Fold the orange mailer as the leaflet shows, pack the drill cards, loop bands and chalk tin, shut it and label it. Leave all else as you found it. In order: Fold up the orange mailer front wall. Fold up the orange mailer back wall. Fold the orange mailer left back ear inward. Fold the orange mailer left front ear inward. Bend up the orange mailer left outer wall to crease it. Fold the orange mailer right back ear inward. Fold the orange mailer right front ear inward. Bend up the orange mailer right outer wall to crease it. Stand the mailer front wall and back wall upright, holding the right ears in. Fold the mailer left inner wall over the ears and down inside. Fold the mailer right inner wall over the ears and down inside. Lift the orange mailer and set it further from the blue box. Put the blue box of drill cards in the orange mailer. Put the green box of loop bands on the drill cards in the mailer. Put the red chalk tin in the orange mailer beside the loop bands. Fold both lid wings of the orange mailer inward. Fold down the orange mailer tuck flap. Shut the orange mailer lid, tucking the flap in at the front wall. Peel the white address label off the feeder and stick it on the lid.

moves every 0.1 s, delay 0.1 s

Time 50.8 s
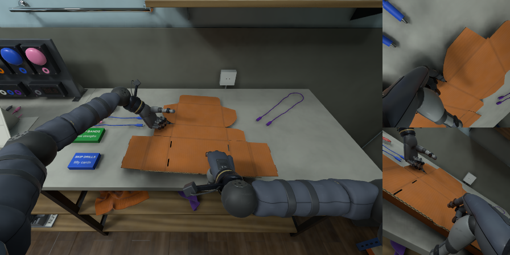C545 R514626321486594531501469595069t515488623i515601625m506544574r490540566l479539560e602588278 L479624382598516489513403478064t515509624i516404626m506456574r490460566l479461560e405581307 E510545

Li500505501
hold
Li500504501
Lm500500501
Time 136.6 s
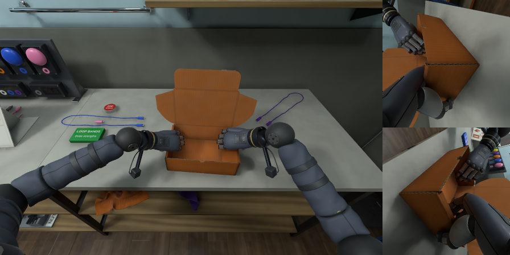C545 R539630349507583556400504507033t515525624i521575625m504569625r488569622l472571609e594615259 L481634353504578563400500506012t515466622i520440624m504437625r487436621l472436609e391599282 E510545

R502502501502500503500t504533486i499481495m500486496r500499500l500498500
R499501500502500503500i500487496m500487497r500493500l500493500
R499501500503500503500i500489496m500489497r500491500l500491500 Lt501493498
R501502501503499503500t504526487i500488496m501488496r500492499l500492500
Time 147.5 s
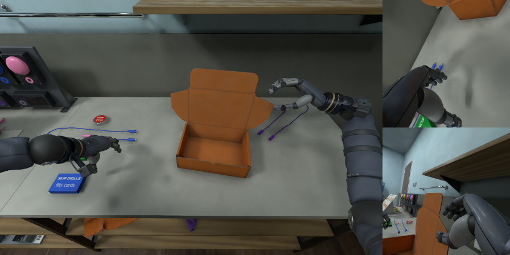C545 R569581359412546506467428561036t515521624i521573625m504573626r487573622l472575609e600600271 L422628332487599509450501413088t515505624i521401626m504402626r488401621l472401605e366540259 E510545

R505503505481503502500 L469493480498483495500
R504504503482505501500 L470493480498483495500
R505504503482506500500 L471493481498484496500
R505503503482506499500 L472494482498486496500
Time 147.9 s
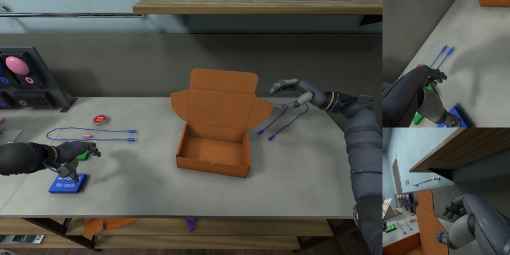C545 R571583361410543498473447580036t515521624i521573625m504573626r487573622l472575609e602598272 L409625323493600503474501404088t515505624i521401626m504402626r488401621l472401605e368525250 E510545

R503502503483507499500 L474495484498487496500
R503502502483508498500 L477496486499488496500
R503502501483509498500 L481497488500490497500
R503501501484510498500 L489499493500494499500
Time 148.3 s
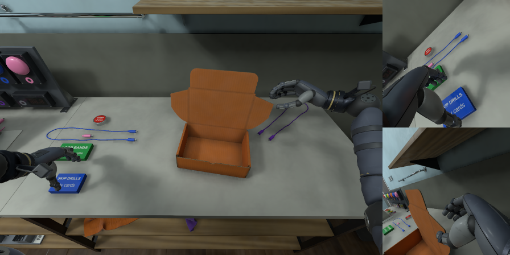C545 R573584362410543495481471594036t515521624i521573625m504573626r487573622l472575609e606596269 L397623316499600500494500400088t515505624i521401626m504402626r488401621l472401605e370519241 E510545

R503501501484511498500 L496500497
R503501500485511497500
R503501498486512497500
R503500497486513497500
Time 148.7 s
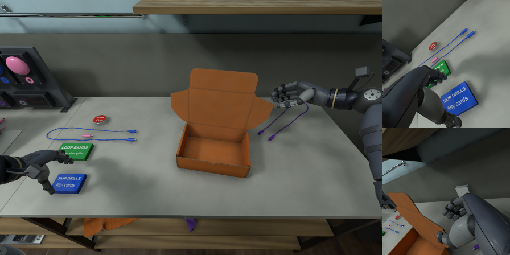C545 R575585363411546499496495600036t515521624i521573625m504573626r487573622l472575609e611594265 L395623314500600500499500400088t515505624i521401626m504402626r488401621l472401605e370518238 E510545

R503500496487512498500
R502500498492508499500
hold
hold
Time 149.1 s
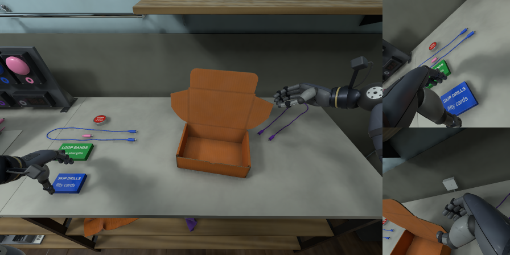C545 R576585362413549505513512599036t515521624i521573625m504573626r487573622l472575609e615592262 L395623314500600500499500400088t515505624i521401626m504402626r488401621l472401605e370518239 E510545

hold
hold
hold
R500499499 L499499500
R499498498
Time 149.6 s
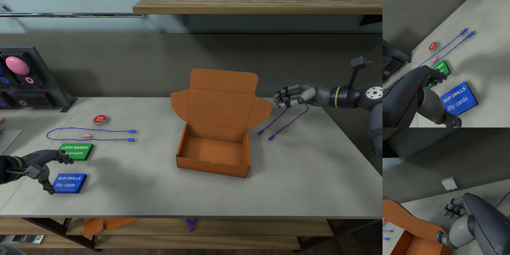C545 R576585362413549505513512598036t515521624i521573625m504573626r487573622l472575609e615592261 L395623314500600500499500400088t515505624i521401626m504402626r488401621l472401605e370518239 E510545

hold
L500500499
hold
hold
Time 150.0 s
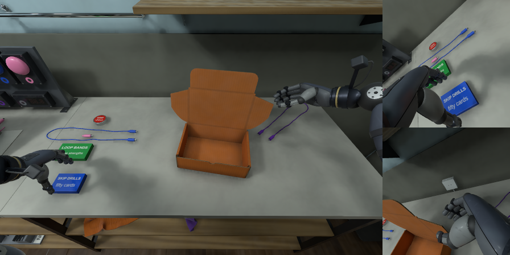C545 R575585361413549505513512598036t515521624i521573625m504573626r487573622l472575609e615592261 L394623314500600500499500400088t515505624i521401626m504402626r488401621l472401605e370518238 E510545

L499515502
L498530503
L498532502500501499500
L499525501
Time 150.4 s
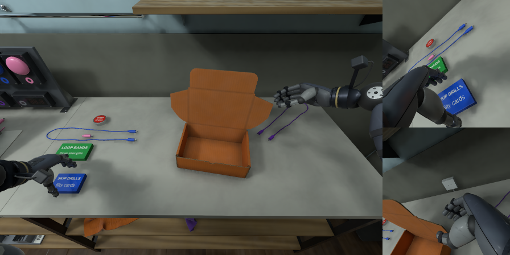C545 R575585361413549505513512598036t515521624i521573625m504573626r487573622l472575609e615592261 L394631315500600500499500400088t515505624i521401626m504402626r488401621l472401605e367524240 E510545

L501514500
hold
hold
Lt500496500i500503500m500503500r500505500l500503502
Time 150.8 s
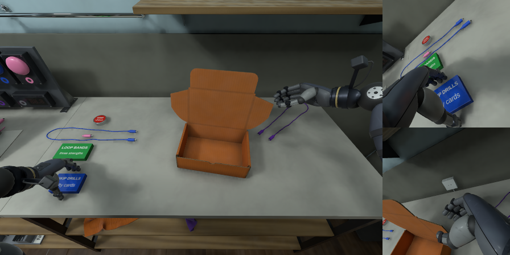C545 R575585361413549505513512598036t515521624i521573625m504573626r487573622l472575609e615592261 L394636315501600500498500400088t515505624i521401626m504402626r488401621l472401605e365531241 E510545

R500500500 Lt500495500i500504500m500504500l500504502
Lt500496500i500504500m500504500r500505500
Lt500496500i500504500m500504500r500505500l500502501
Lt500496500i500504500m500504500r500505500l500504502
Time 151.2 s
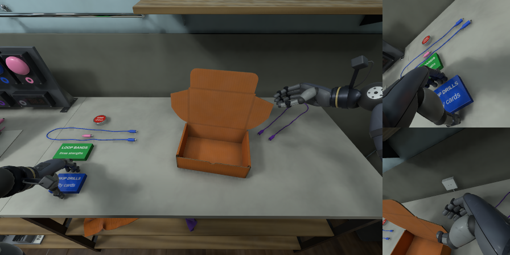C545 R576585361413549505513512598036t515521624i521573625m504573626r487573622l472575609e615592261 L394636315500600500498500400079t515500625i521406626m504406626r488407621l472405607e365531241 E510545

Lt500496500i500504500m500505500r500505500l500504502
Lt500496500i500504500m500505500r500505500l500504501
Lt500496500i500504500m500505500r500505500l500504501
Lt500496500i500504500m500505500r500505500l500504500
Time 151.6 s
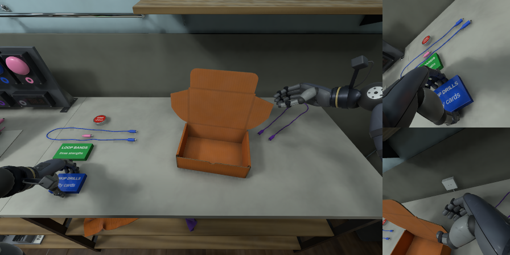C545 R576585361413549505513512598036t515521624i521573625m504573626r487573622l472575609e615592261 L394636315500600500498500400068t515495625i521412626m504412626r488414621l473412610e365531241 E510545

Lt500496500i500504500m500505500r500505500l500501499
Lt500501500i500504500m500505500r500499500l499499499
Li500504500m500500499r500499500l499497498
Lt500495500i500500499m500500499r500501500l499500498
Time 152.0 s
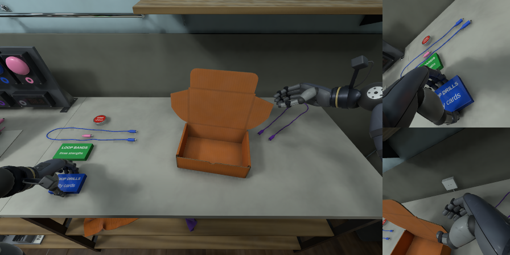C545 R576585361413549505513512598036t515521624i521573625m504573626r487573622l472575609e615592261 L394636315500600500498500400064t515494625i521415626m504416626r488416622l474418611e365531241 E510545

Lt500489500i500501500m500501500r500501500
Lt501484499i500504500m500504500r500502500
Lt500487499i500506500
Lt500487499i500508500m500507499l500501500
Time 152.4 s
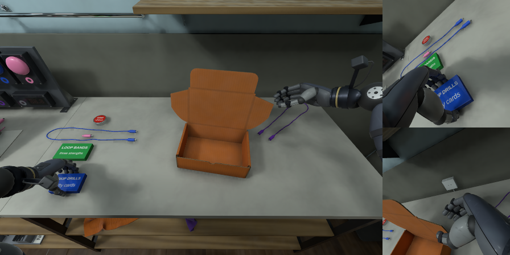C545 R576585361413549505513512598036t515521624i521573625m504573626r487573622l472575609e615592261 L394636315500600500498500400062t516492624i521415625m504415625r487416622l473418609e365531241 E510545

hold
Lm500506499
Lr500502500
hold
L500497500
L500483500
L503470500
L520473505
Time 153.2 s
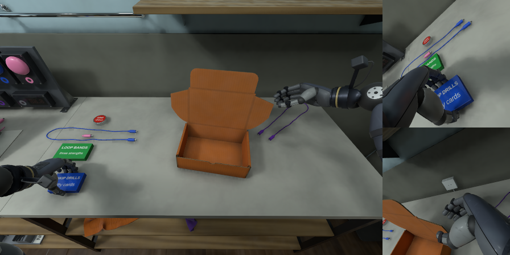C545 R576585361413549505513512598036t515521624i521573625m504573626r487573622l472575609e615592261 L394633315501600500498500400061t516492624i521416626m504416625r487416622l473419609e366528240 E510545

L540483511499501500500
L549490515499502500500
L550491516499502499500
L549490515499502499500
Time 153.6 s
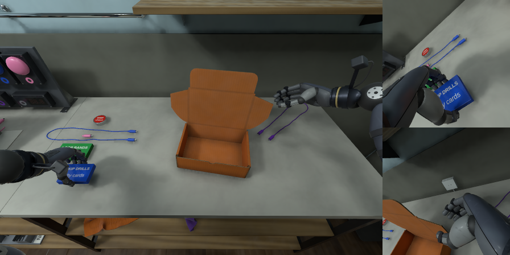C545 R576585361413549505513512598036t515521624i521573625m504573626r487573622l472575609e615592261 L408624319500600499497499400061t516492624i521416626m504416625r487416622l473419609e367527245 E510545

L550490513500503499500
L550490513
L550490514500502500500
L549490513500502500500
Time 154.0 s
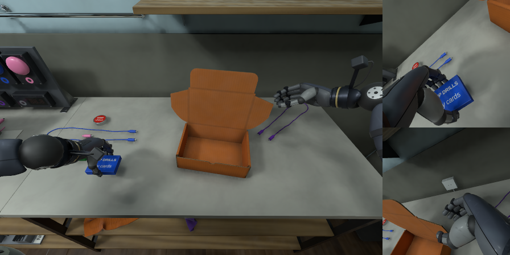C545 R576585361413549505513512598036t515521624i521573625m504573626r487573622l472575609e615592261 L430620325501600499494499400061t516492624i521416626m504416625r487416622l473419609e364547257 E510545

L550490511500502500500
L551489511500502500500
L551490510500502500500t499486499
L551491510
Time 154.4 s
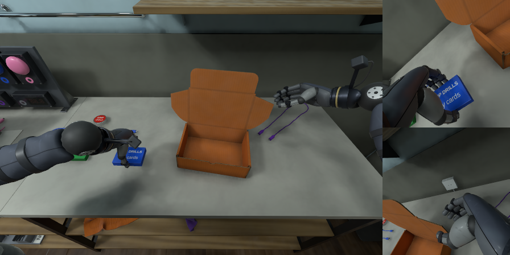C545 R576585361413549505513512598036t515521624i521573625m504573626r487573622l472575609e615592261 L452616330502600498491498400061t516492624i521416626m504416625r487416622l473419609e375579275 E510545

L551492509500502500500e550527545
L552493509e551518542
L552494509501502500500
L552495509501502500500
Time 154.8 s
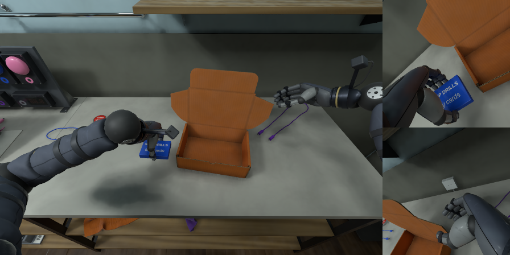C545 R576585361413549505513512598036t515521624i521573625m504573626r487573622l472575609e615592261 L474612334501600498488498401061t515492624i521416626m504416625r487416622l473419609e396593294 E510545

L551497508501502500500
L551498508
L551499508501502500500
L551500508
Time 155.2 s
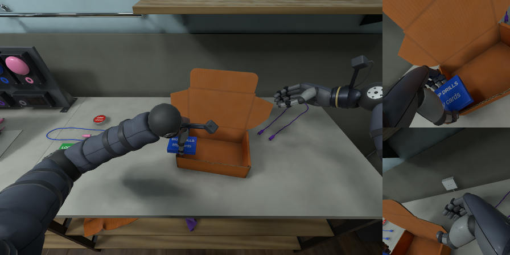C545 R576585361413549505513512598036t515521624i521573625m504573626r487573622l472575609e615592261 L496611338501600499486499401061t515492624i521416626m504416625r487416622l473419609e419596306 E510545

L552500508500502500500e547495513
L551500509e545492511
L549500508501502500500e540486511
L543500506e532479512
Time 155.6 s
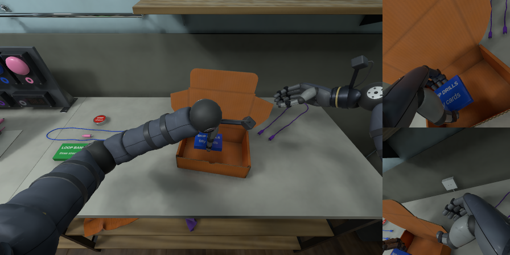C545 R576585361413549505513512598036t515521624i521573625m504573626r487573622l472575609e615592261 L519611341500600499483499401061t515492624i521416626m504416625r487416622l473419609e440594311 E510545

Re502497499 L535499506501501499500e524476511
L519499504e512484507
L505500501
L499500500
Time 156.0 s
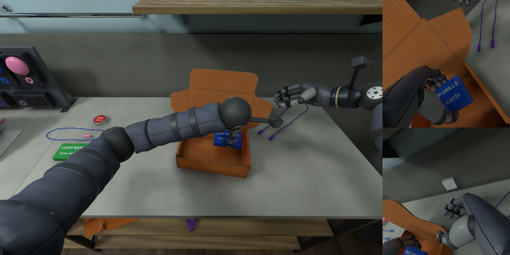C545 R575585361413549505513512598036t515521624i521573625m504573626r487573622l472575609e615592261 L533611344500600500481500402061t515492624i521416626m504416625r487416622l473419609e451586316 E510545

hold
hold
hold
L500519499
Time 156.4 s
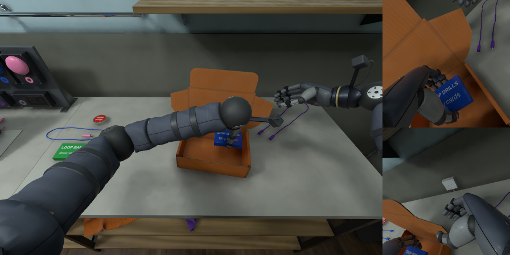C545 R576585361413549505513512598036t515521624i521573625m504573626r487573622l472575609e616591261 L534611344501600500481500402061t515492624i521416626m504416625r487416622l473419609e451586316 E510545

L500538499
L500546500
L500543500
L500534499e497511493
